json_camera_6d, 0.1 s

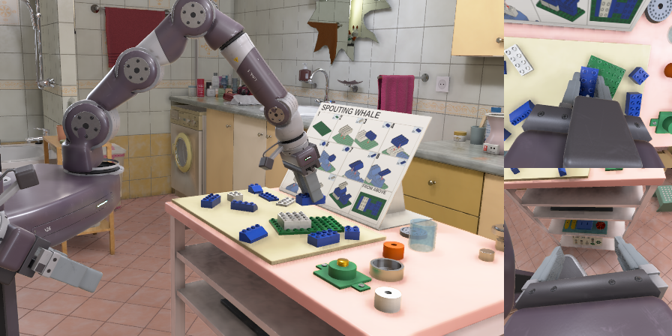R -255 144 723, 58 46 67, 71 12 -69, 94. L 144 61 1221, 35 86 36, 40 21 -89, 30. Base. Camera 391, 2 -98 -21
{"right": {"position": [-0.255, 0.144, 0.723], "rotation": [0.401, -0.878, 0.261, 0.712, 0.119, -0.692], "gripper": 0.094}, "left": {"position": [0.144, 0.061, 1.221], "rotation": [0.846, -0.458, 0.272, 0.399, 0.207, -0.893], "gripper": 0.030}, "base": [0.000, 0.000, 0.000]}

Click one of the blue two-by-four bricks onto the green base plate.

{"right": {"position": [-0.255, 0.144, 0.723], "rotation": [0.400, -0.878, 0.261, 0.712, 0.119, -0.692], "gripper": 0.094}, "left": {"position": [0.161, 0.073, 1.196], "rotation": [0.893, -0.429, 0.137, 0.244, 0.207, -0.947], "gripper": 0.020}, "base": [0.000, 0.000, 0.000]}
